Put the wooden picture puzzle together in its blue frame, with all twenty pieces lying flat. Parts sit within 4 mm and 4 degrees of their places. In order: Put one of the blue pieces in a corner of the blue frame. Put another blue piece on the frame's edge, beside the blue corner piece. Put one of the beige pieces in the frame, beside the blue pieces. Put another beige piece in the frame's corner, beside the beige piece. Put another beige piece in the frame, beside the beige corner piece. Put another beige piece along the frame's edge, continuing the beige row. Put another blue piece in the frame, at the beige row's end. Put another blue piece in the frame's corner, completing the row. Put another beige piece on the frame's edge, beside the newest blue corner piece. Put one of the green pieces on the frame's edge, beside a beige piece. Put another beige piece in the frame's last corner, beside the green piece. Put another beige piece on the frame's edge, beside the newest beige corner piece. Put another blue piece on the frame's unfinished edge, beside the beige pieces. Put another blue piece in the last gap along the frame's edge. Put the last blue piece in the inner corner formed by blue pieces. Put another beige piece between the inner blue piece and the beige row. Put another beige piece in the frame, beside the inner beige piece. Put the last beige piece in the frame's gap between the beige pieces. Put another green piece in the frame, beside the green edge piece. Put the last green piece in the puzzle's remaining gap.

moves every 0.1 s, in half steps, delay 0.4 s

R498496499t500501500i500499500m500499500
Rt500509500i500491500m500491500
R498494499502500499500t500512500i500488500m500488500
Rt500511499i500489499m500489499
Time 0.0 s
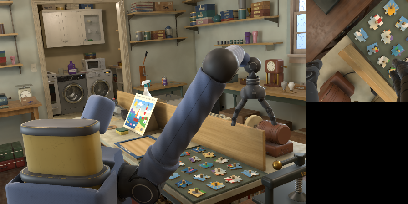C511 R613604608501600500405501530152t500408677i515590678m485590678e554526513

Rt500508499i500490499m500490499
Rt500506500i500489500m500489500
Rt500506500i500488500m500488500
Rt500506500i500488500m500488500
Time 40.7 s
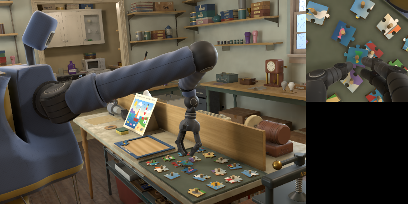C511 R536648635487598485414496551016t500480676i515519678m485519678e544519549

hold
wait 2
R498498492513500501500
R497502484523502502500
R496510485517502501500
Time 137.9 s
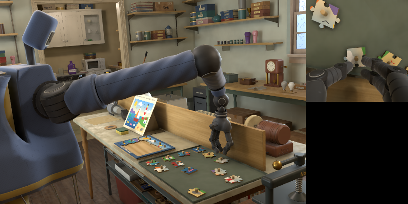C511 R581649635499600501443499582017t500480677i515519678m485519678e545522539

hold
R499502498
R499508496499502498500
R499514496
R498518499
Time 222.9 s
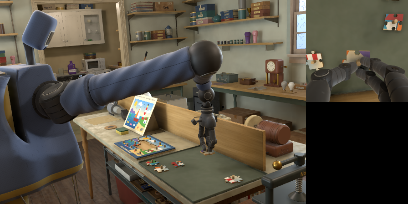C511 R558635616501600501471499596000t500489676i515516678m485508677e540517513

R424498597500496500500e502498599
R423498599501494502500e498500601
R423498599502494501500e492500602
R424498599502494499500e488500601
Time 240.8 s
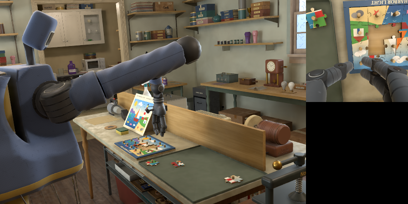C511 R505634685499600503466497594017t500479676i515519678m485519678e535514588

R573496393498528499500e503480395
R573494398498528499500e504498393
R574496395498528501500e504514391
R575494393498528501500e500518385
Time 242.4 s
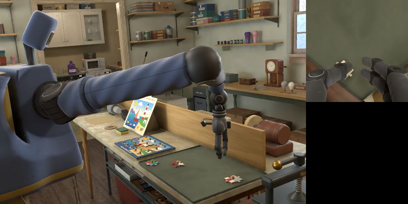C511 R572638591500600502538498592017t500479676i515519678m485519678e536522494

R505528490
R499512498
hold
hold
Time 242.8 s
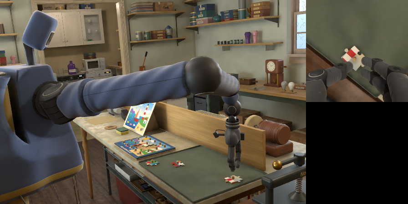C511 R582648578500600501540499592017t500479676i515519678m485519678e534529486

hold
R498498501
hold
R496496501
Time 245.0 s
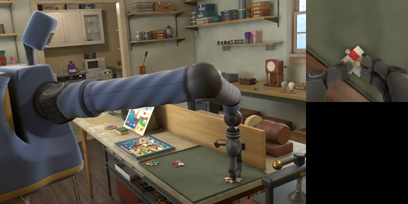C511 R581657576501600501540499592016t500480676i515519678m485518678e534534485

Rt500504500m500496500
Rt500504500m500496500
Rt500504500m500495500
Rt500501500i500498500m500499500
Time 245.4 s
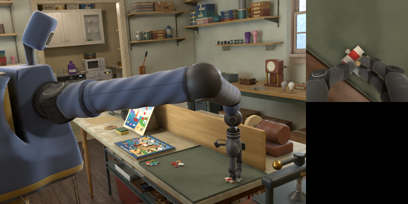C511 R582657576501600501540499592007t500485676i515516678m485513678e534534485

Rt500502499i500495499m500499499
Rt500502498
Rt500504498i500494498m500498499
R496494501
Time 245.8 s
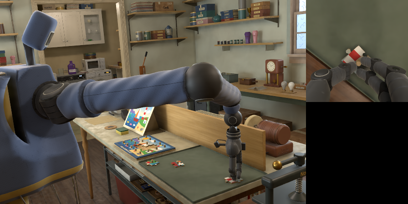C511 R582657576501600500540499592001t500489676i515517678m485509678e534534485

R496488501
R496480501
R498474499e497488497
R498472499
R498472501
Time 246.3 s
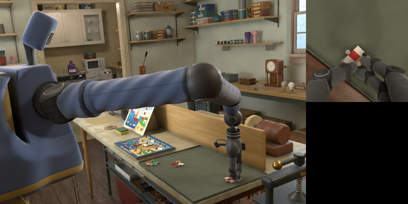C511 R582657576501600501540499592000t500489676i515516678m485506677e534534485

R498480501
R498488501
R498492501
hold
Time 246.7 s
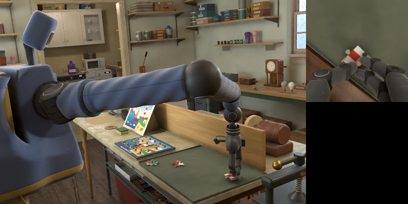C511 R581652576501600501540499592000t500489676i515516678m485506677e533532484

hold
hold
hold
hold
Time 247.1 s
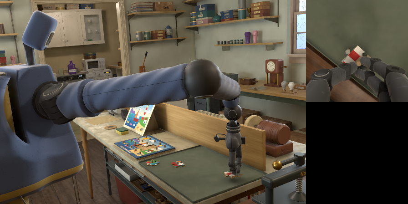C511 R582650576501600501540499592000t500489676i515516678m485506677e533531484

hold
R496496499
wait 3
R493478506
R486458517
R471444536500496500500
R454440557500488500500e509472531
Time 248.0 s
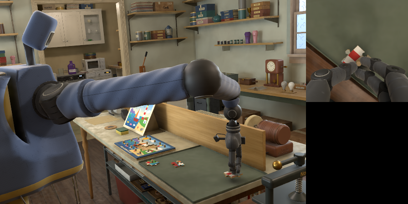C511 R581650576501600501540499592000t500489676i515516678m485506677e533531484

R442444579500478500500e514464550
R431454593498470501500e519464567
R423468601498464501500e522472575
R424480603501462502500e521476579
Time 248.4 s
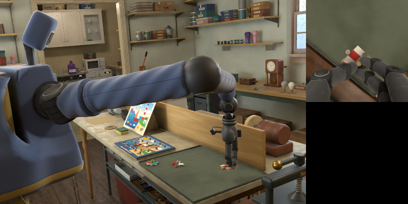C511 R577641581501600501538499593000t500489676i515516678m485506677e533529485

R422490606501458502500e521478586
R422496606502454501500e518482593
R422498606502452501500e516486593
R420498606501450502500e513484604
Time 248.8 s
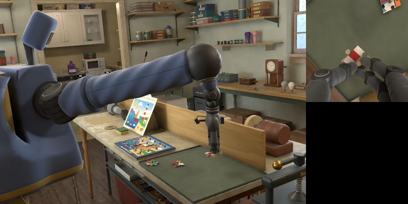C511 R562633603501600501514499599000t500490676i515516678m485506677e537520498

R420498606501450502500e510484605
R420498606502448501500e504488607
R422498606502450501500e499488606
R420498606502450499500e495490612
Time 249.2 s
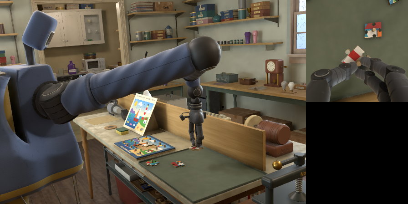C511 R546632626500600501479499598000t500490676i515516678m485506677e541515519

R420498604502452499500e490492611
R420500604501454502500e485496615
R420504604501458502500e479498616
R422510604502462501500e474504614
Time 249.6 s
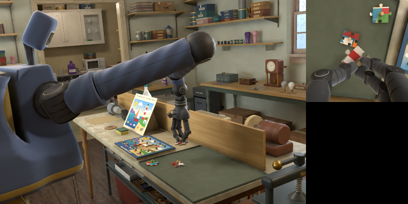C511 R529633650499600501443499582000t500490676i515516678m485506677e541510545

R421516602502464501500e472510612
R423524599502468499500e468518613
R429534593502478499500e468528605
R438542582502486499500e472538591
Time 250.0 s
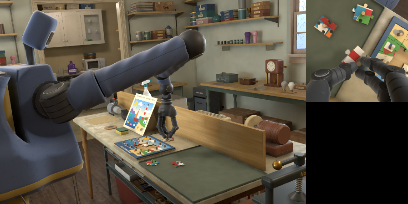C511 R512634674498600500419498559000t500490676i515516678m485506677e537508572

R453546561t500503500i500494498e479540571
R466546541e487540549
R479540523e496534528
R491528511502500501500e498522515
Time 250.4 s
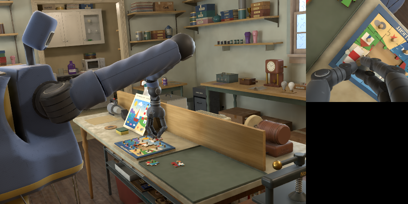C511 R496641695498600500408498540000t500490676i515516678m485506677e530510598

R495514504e503518503
Re504512499
hold
R498498501
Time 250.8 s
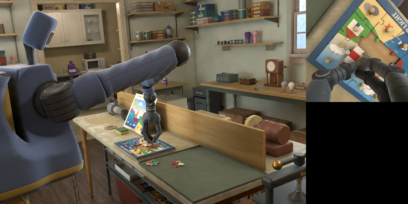C511 R490650703498600500408498539000t500489677i515516678m485506677e526517610

hold
hold
R500498500
hold
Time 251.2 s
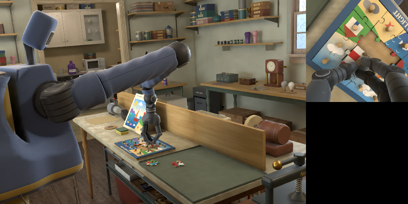C511 R489652704497600501408497539000t500489677i515516678m485506677e526519611

hold
hold
R498498501499502498500
R498500501501504496500
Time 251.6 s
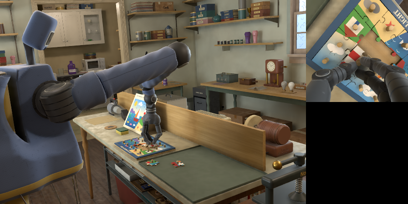C511 R490652704497600501408497539000t500489677i515516678m485506677e526519611

R498502501
R498502501
R500502500499500498500
R498502501
R496502501
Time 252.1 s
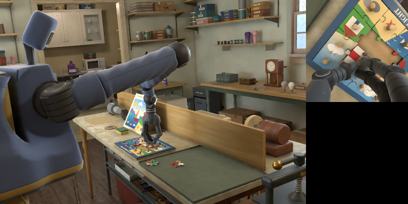C511 R490652704499600501408499540000t500489677i515516678m485506677e526519611

R498504499
R498506499
R498506501
R498504501
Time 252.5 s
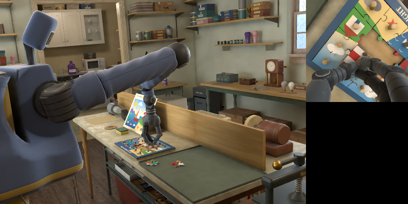C511 R490653704500600501408499540000t500489677i515516678m485506677e526520612

hold
hold
R496498499
R495496497
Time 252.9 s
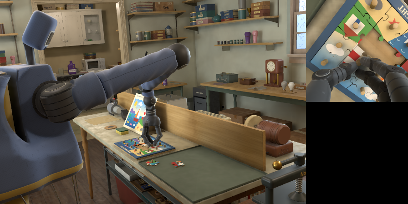C511 R490655704500600501408499540000t500490677i515516678m485506677e526521612

R496500499
R496504501t500502499i500496499
R496504501t500501500i500498500
R498506501t500499500i500501500m500501500
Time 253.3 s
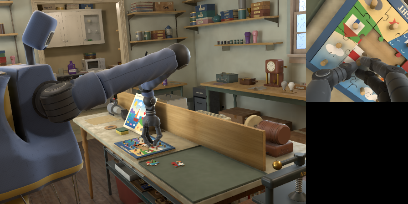C511 R490655704500600501408499540000t500490677i515516678m485506677e526521612

R498504501t500497500i500502500m500503500
Rt500496500i500504500m500504500
R496498501t500494501i500505500m500505500
R498490499t500489501i500509500m500509501
R497476497t500489501i500506500m500508501
R498458492500502500500t500495500i500501500m500507501
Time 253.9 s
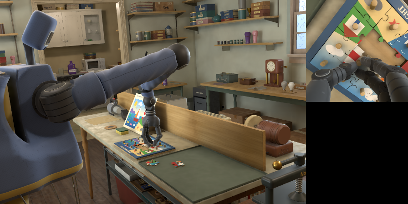C511 R490655704500600501408500540000t500489676i515517678m485507677e526521612

R499442473500506500500i500496500e509466466
R498434451500512500500t500502499i500495500e516460447
R498438421500522500500t500501500e526462424
R500448398498530501500t500501500
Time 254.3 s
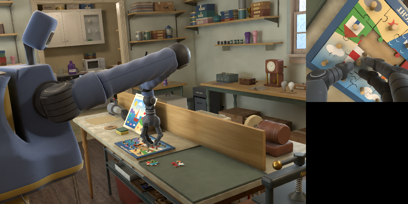C511 R490653703500600501408499540017t500479677i515524678m485515677e526520611

R502466383498536501500
R501482379498538501500e537500396
R501498379499538502500e533506397
R499512382499536502500
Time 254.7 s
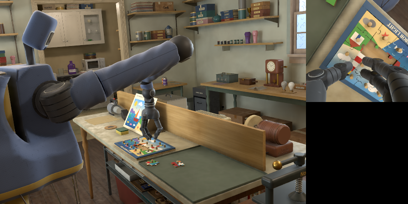C511 R490640693500600502413499549018t500479676i515520678m485519678e529511600

R498528392496530501500
R497538411496522501500
R496544437498512501500e516534454
R496546457498506501500e511532474
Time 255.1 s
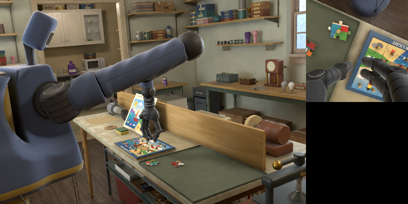C511 R491636667500600502430498571017t500479677i515519678m485519678e537509576

R498538478e509526487
R497528490e507526496
R497514497e504516499
hold
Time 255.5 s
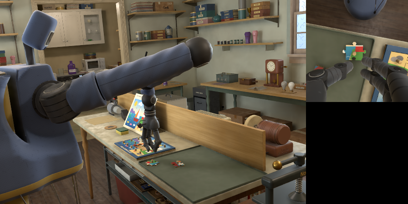C511 R491644647500600502443498582017t500479677i515519678m485519678e542516561

hold
hold
hold
hold
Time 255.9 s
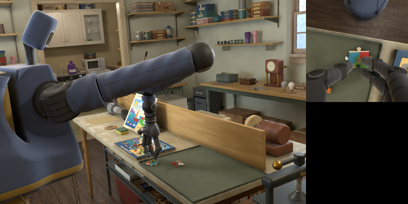C511 R490651643499600501444499583017t500479677i515519678m485519678e543520560

R496498501
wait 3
R499498504
R498502509
R498504507
R499506502
R498510501
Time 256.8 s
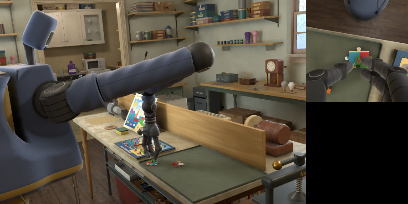C511 R490651643499600501444499583017t500479677i515519678m485519678e543520560

R498516501
R498518501
R498514501
R496508501
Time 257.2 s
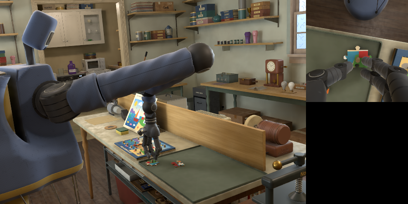C511 R491652644499600501444499583017t500479677i515519678m485519678e543521562

R496504501t500504500i500496500m500496500
Rt500505500
Rt500505500i500495500m500495500
Rt500505500i500495500m500495500
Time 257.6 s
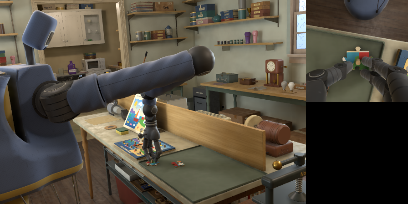C511 R491656644499600501444499583017t500479677i515519678m485519678e544524563

Rt500505500i500495500m500495500
Rt500505500i500501500m500495500
Rt500501500m500495500
Rt500501499i500497499m500499500
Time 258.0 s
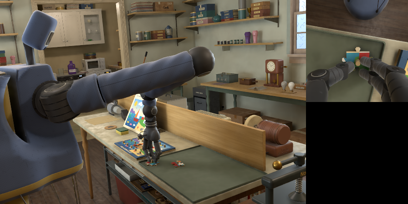C511 R491657644500600501444499583009t500484677i515516678m485515678e544525563

Rt500503498i500493498m500499499
hold
Rt500504499
R498494499
